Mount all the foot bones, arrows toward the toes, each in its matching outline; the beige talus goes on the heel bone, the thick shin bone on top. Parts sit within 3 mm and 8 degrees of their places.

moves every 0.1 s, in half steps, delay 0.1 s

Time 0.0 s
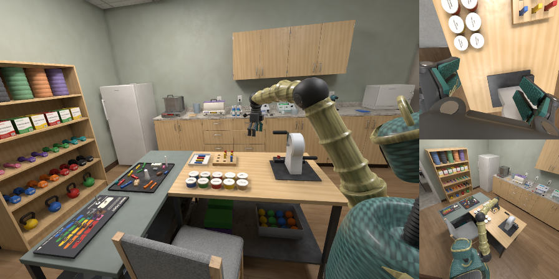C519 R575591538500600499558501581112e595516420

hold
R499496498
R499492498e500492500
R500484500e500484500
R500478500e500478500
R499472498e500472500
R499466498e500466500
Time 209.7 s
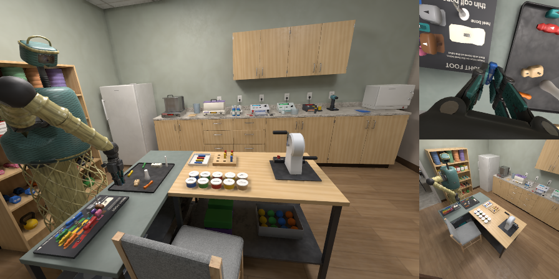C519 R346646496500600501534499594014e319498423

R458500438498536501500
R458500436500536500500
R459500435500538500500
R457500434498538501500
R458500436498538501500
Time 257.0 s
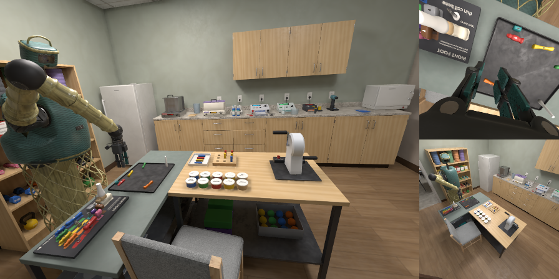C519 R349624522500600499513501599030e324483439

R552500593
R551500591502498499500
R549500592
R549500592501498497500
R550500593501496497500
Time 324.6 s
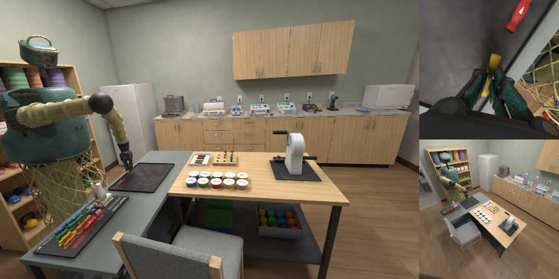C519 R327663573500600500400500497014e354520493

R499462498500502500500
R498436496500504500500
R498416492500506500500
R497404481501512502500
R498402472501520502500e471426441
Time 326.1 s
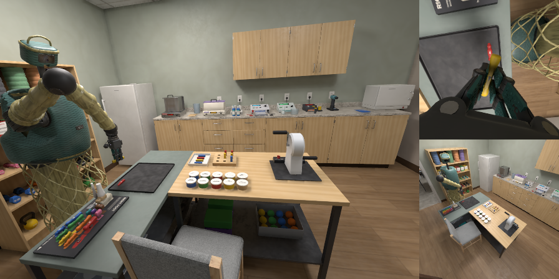C519 R325626546500600501420500560014e336491455

R499498447498536501500
R498498445500536500500
R496500446500538500500e466510436
R496500446500538500500
R498500445497538499500
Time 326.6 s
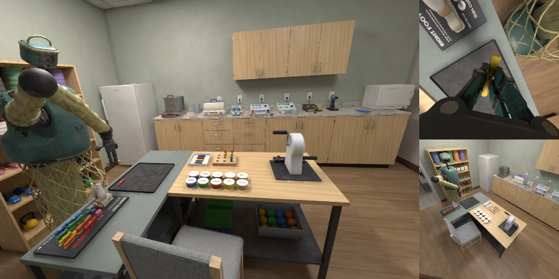C519 R324626531500600501446499584014e328492438

R497500448497536499500
R497500448500536500500
R498500445500538500500
R498500445500538500500
R497500448498536501500
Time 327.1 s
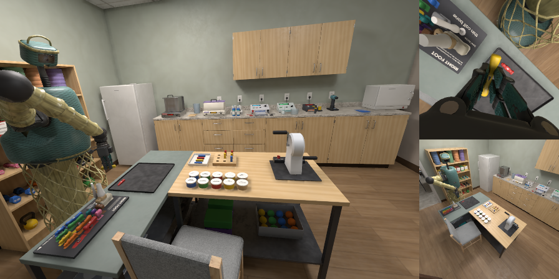C519 R323626516500600500480500598014e316493422

R497498448498536501500
R497498448500538500500
R496500446500538500500e442516446
R496500446498536501500e443516448
R498500445497538499500
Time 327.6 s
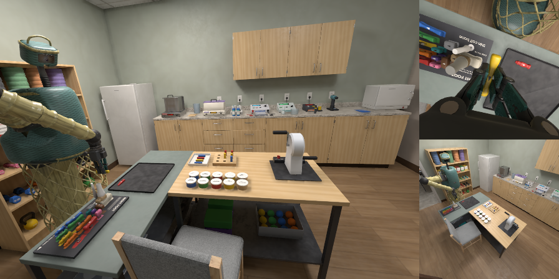C519 R322626501500600501516499599014e300496407

R497500448497538499500
R497498448500536500500
R496498446500538500500
R496500446500538500500
R499500447498536501500
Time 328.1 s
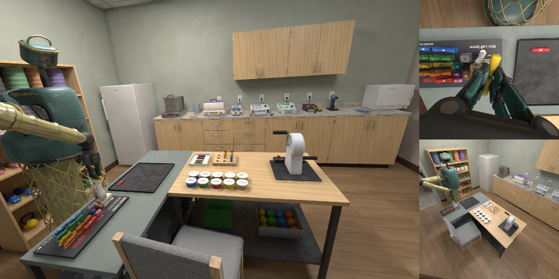C519 R321626486500600501550499586014e282500394

R499500447498538501500
R499498447497538499500
R496500446497538499500
R496500446500536500500
R496500446500536500500
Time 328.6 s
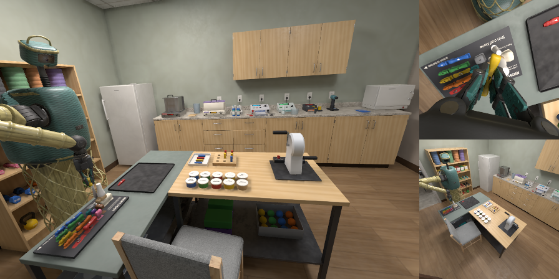C519 R320626471500600500578500563014e264506385

R499498447498538501500e429538473
R497498448498538501500e430536476
R497500448498538501500e435534481
R497504448498538501500e438536483
R496512446498536501500
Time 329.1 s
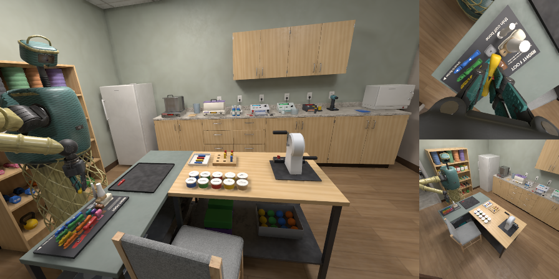C519 R319626455500600501595500531014e243516378

R496524446499536498500
R499536447499538498500
R499560452498536501500
R499584458498530501500
R499594471499520498500
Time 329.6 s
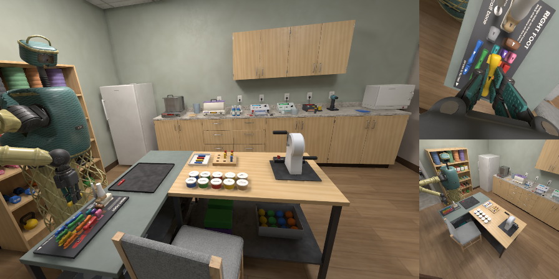C519 R318635441500600500600500496014e232526376

R497592481499514498500
R497576490
R501554497
R501534502
R499520503
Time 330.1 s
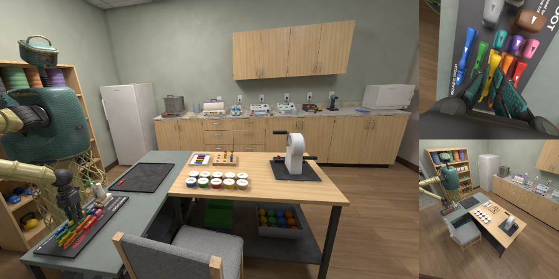C519 R318658435500600500599500484014e244525377

R499508503500502500500
hold
hold
hold
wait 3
R499500503
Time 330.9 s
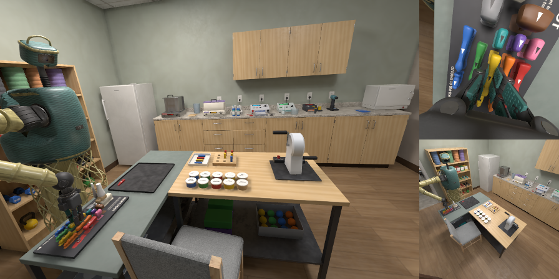C519 R318661436500600500599500484014e247526377

R499504503
R499506503
hold
R500504500
R500506500
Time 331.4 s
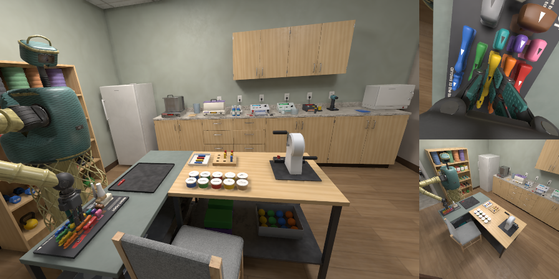C519 R318662436500600500599500484014e248526378

R501506502
R501504502
R500504500
R500504500
R499504503
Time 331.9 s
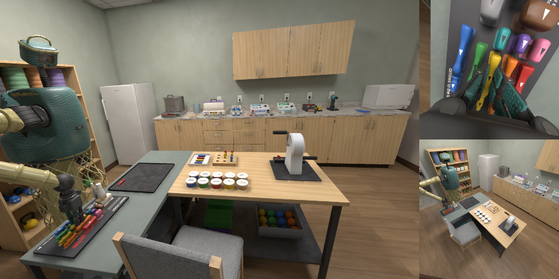C519 R318664436500600500599500484014e249526378

R499506503
R500506500
R500504500
R501504502
hold
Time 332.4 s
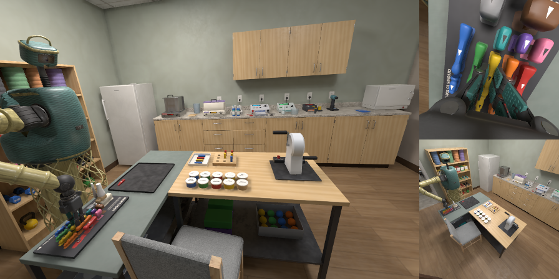C519 R318665436500600500599500484014e251526378

R500500500
hold
hold
hold
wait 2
R499500503500500500510
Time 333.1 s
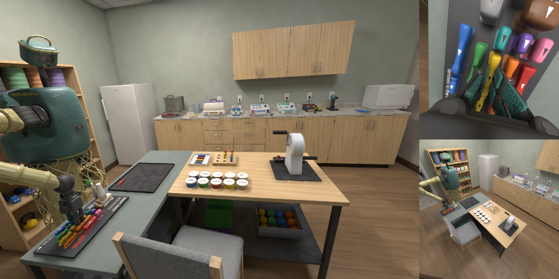C519 R318665436500600500599500484014e251526378

R499500503500500500507
hold
hold
R501492502
R500476500
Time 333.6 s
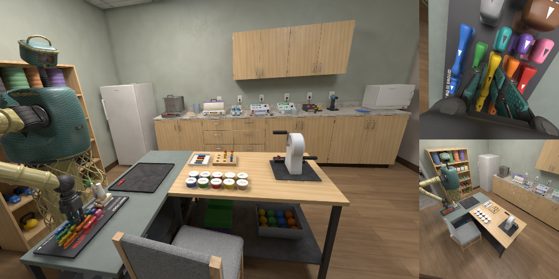C519 R318665436500600500599500484021e251526378

R500456500
R499432503500498500500
R499414507500496500500
R499402512500490500500
R501400520500484500500
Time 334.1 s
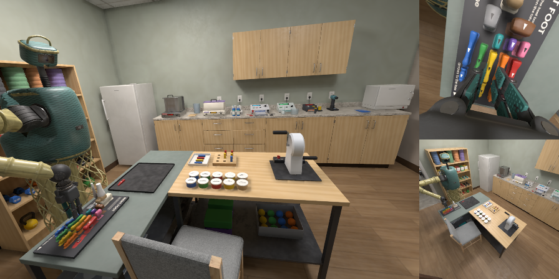C519 R318648437500600500599500486021e238526376

R502406530498476501500
R501422539499468503500
R503446543499464503500
R501466544499464503500
R501480544500464500500
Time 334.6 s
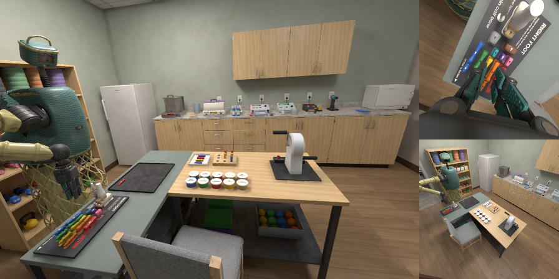C519 R318627446500600500599500513021e231524376

R501490544500462500517
R502496546501462502500e554468511
R502498546501464502500e553472512
R501500544502464499500
R501498544502462499500
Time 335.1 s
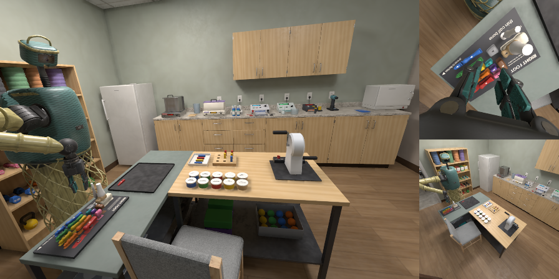C519 R319625458500600499588500547038e245514379

R500500545500464500500
R501500544500464500500
R503498543500464500500
R501498544502464499500
R501500544503462501500
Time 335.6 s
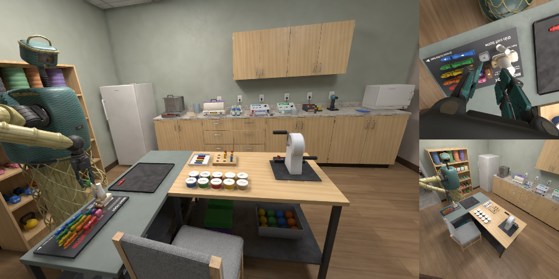C519 R319625470500600499566500575038e261506384

R501500544500462500500
R504498545500464500500
R502500546500464500500
R501500544500464500500
R501498542502464499500
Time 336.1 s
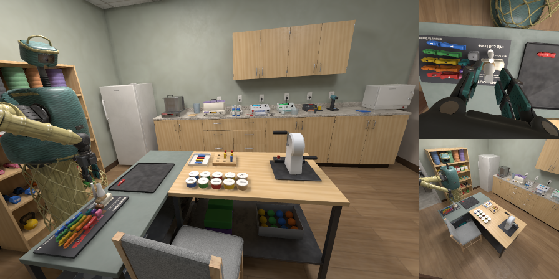C519 R320625482500600499535501594038e277499392

R501500542503464501500e545492529
R501500544501464502500e549492532
R502498546500462500500
R500500545500462500500
R501500544500464500500
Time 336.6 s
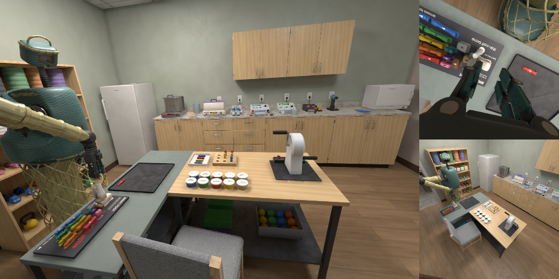C519 R321625494500600500500500600038e291496401

R503500543500464500500
R503498543502464499500
R501498544502464499500
R499500543500464500500
R501500544500464500500
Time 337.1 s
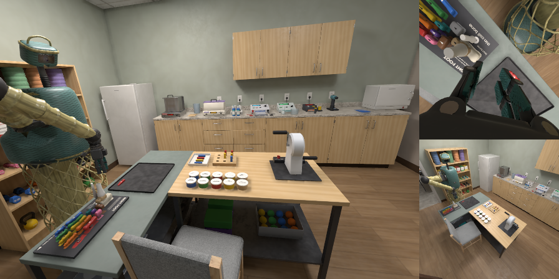C519 R321625505500600500466500594038e305492412

R504500545501464502500
R501500544501462502500e538496541
R499500543500462500500e537498540
R499500543500464500500
R501500544500464500500
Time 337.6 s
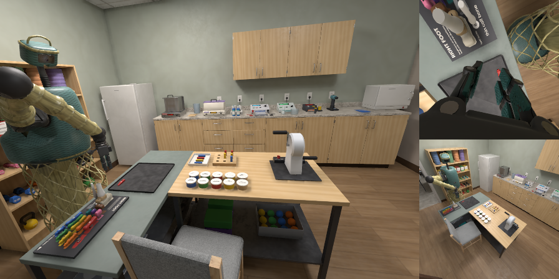C519 R322625517500600499435500576038e316490425

R502500546502464499500
R501502544502464499500
R501508542500464500500
R501520542500464500500
R503536543501464502500
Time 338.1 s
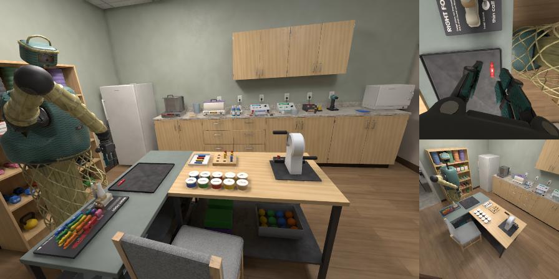C519 R322627529500600500413501549038e327488439

R503556543501464502500
R502576537500468500500
R501592529502476499500e548582543
R499598521502484499500e541594533
R498590510502490499500
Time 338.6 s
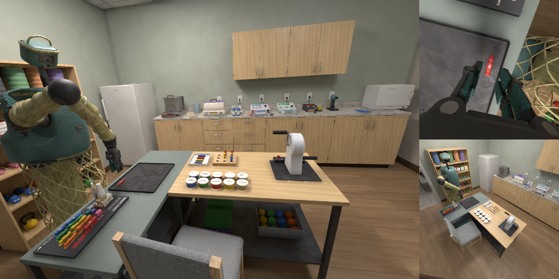C519 R323647539499600500402499522038e340502454

R500572504
R499550503
R500530500499500498500
R499518498
R500510500
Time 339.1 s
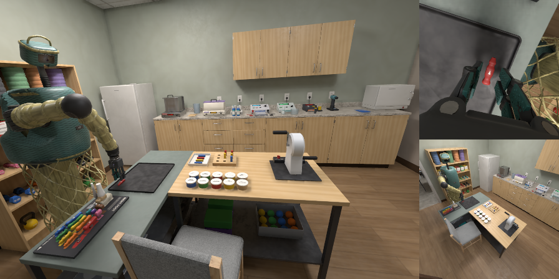C519 R323662540500600500402500518038e346518459

hold
hold
hold
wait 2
R497514504
R496528506
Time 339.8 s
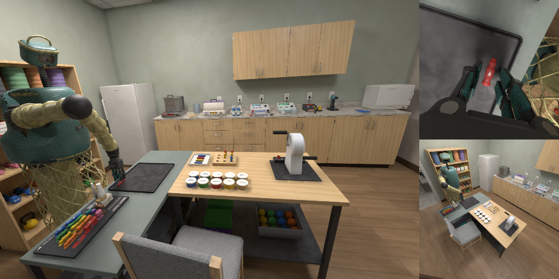C519 R323663540500600500402500519038e346519459

R497532504
R501530502
R498522501
R500512500
R500506500
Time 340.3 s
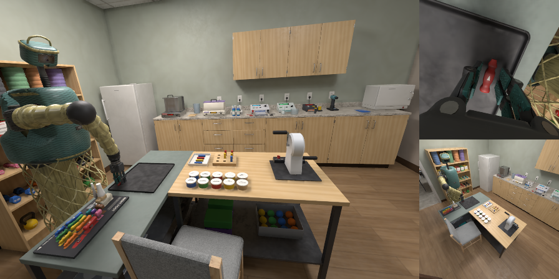C519 R322671541500600500402500519038e348527461

hold
hold
R500498500500500500471
hold
R500500500
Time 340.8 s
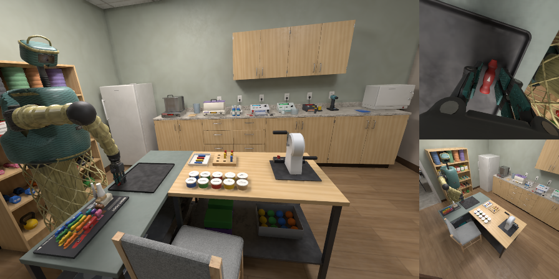C519 R322671541500600500402500519030e348527461

hold
R500498500
R500490500
R498478501
R498468501
R500466500
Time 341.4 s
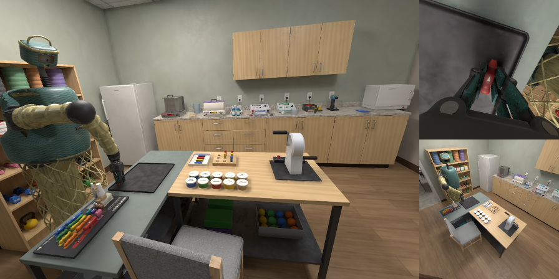C519 R322669541500600500402500519021e347525461

R500472500
R501480502
hold
hold
R500500500
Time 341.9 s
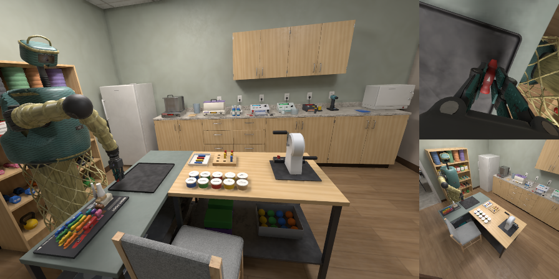C519 R322662541500600500402500519021e346519460

hold
R500496500
R500484500e496490491
R499466498
R499440494
R500420487
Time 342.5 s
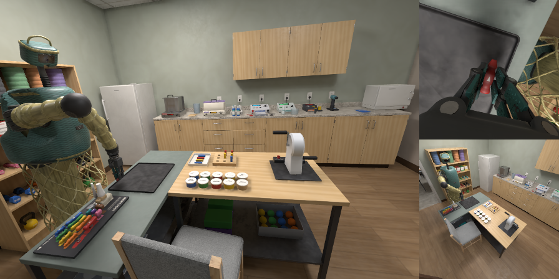C519 R322659541500600500402500518021e345516459

R503410474
R504408458
R506416439498498501500e435412432
R508428425
R508446412499498503500
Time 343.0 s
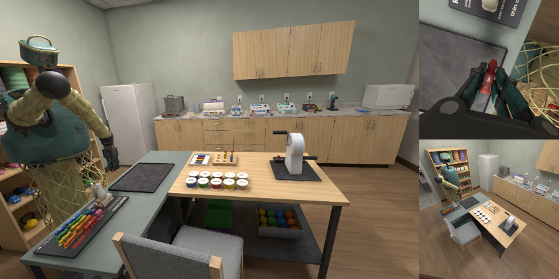C519 R323635531501600500402501518021e333492447

R510460402500496500500
R510474397498496501500
R511486395
R512494392498498501500
R511498390498496501500e412498421
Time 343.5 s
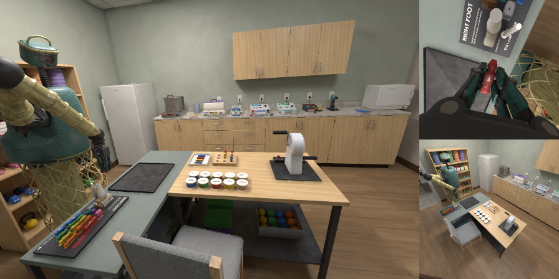C519 R325625505500600501401500515021e309480423

R509500391
R510502393497496499500
R512502394
R512500392498498501500
R511500390498496501500
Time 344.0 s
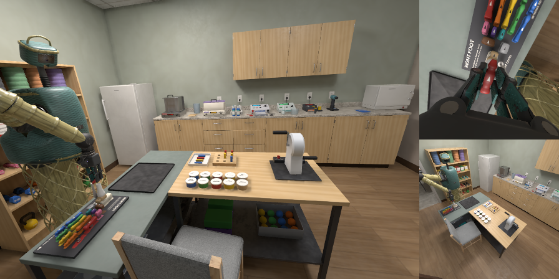C519 R328625475500600501401500512021e284480404

R509500391e420516455
R511502390496498500500e424520459
R511506390496496502500
R510516393
R511526395497498499500
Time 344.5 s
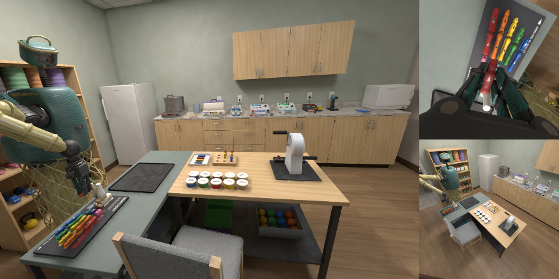C519 R330625445500600501400500509021e261485391

R510540402497498499500
R509554409498496501500
R508574420
R507586437
R503590456
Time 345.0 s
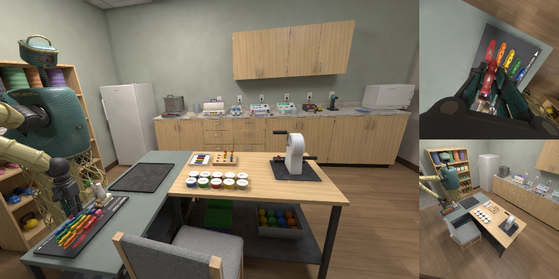C519 R333638420499600501400499506021e254496385

R502588472
R502574486
R499556494499498498500
R499534498
R498518501
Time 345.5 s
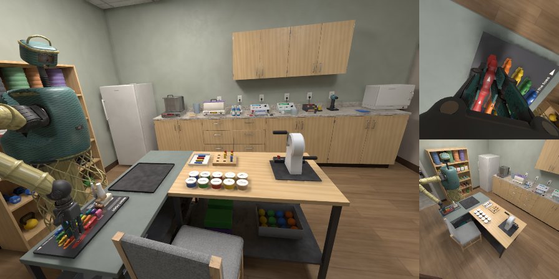C519 R333660413499600500400499505021e265507385

R500506500
R501502502
hold
hold
hold
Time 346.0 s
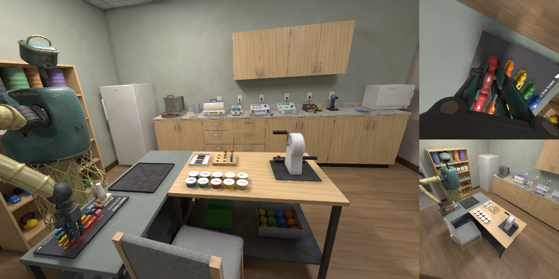C519 R333662413500600500400500505021e266508385

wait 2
R498500501
R498502501
R500506500
R501506502
R501506502
R501506502
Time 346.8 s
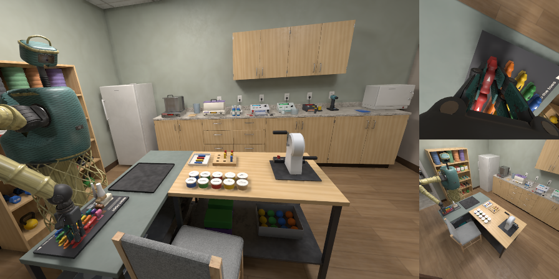C519 R333664412500600500400500505021e267509385

R498506501
R498506501
R498506501
R499504503
R501504502
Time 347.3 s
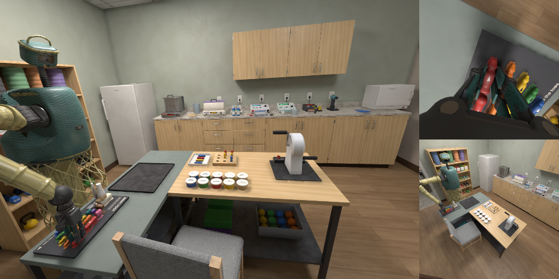C519 R333666412500600500400500505021e268510385

R500504500
R500504500
R498504501
R499504503
hold
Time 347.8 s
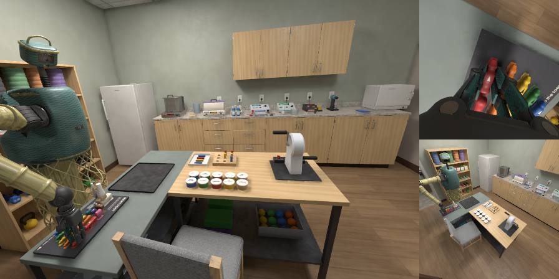C519 R333667412500600500400500505021e269511386

R500500500
hold
hold
hold
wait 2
R499500503500500500510
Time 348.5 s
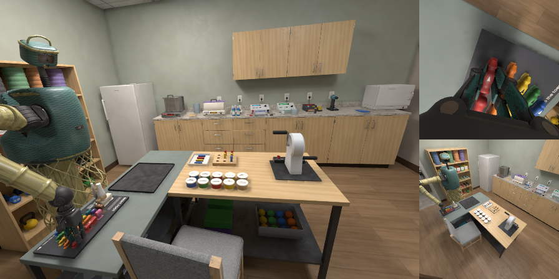C519 R333667412500600500400500505021e269511386

hold
hold
R500498500
R500494500
R500482500
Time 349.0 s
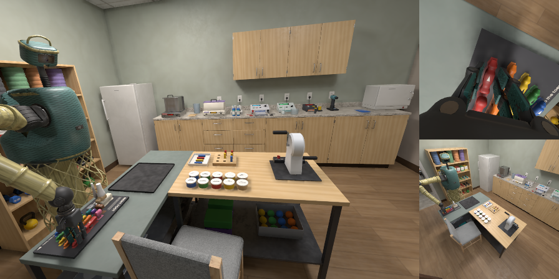C519 R333667412500600500400500505031e269511385

R499466503
R499444503
R501430502
R500430500
R499438503498500501539
